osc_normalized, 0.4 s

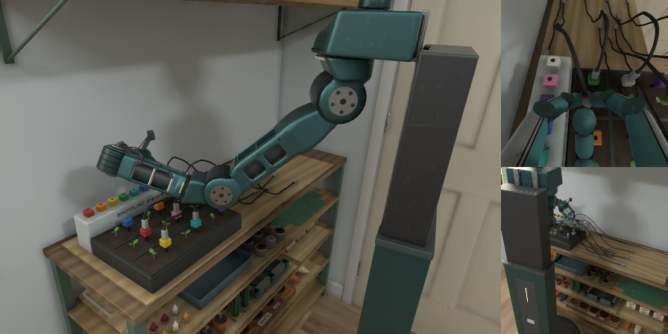R 559 47 1001, -13 -70 -71, -84 46 -30, 15, tips 0 -11 154, 14 8 151, 18 -11 99. Base. Camera -101 779 1476, 41 -82 -41, -89 -46 3

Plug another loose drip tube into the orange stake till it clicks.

[-0.081, 0.304, -0.047, -0.370, -0.296, 0.125, 1.00, 0.000, 0.000, 0.000, 0.000, 0.000, 0.000, 0.000, 0.000, 0.000, 0.000, 0.000, 0.000]
